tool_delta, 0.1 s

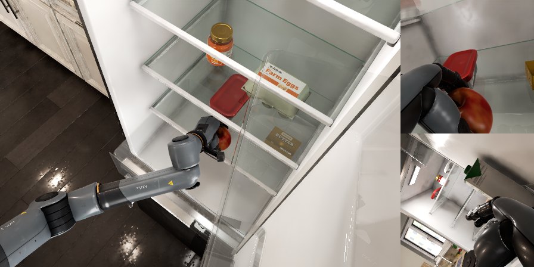R -138 536 -190, -58 -15 80, 81 -2 59, 96, tips 17 -13 122, 29 106 124, 6 107 125, -18 107 121. L 95 917 474, 40 91 11, -18 19 -97, 63, tips 16 -3 124, 27 -83 125, 6 -82 124, -15 -78 121. Camera 1894, 3 88 47, 100 -4 0

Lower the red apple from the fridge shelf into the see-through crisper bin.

R500499500 L497507497499500502485t501483500i499513499m500506499r500499500
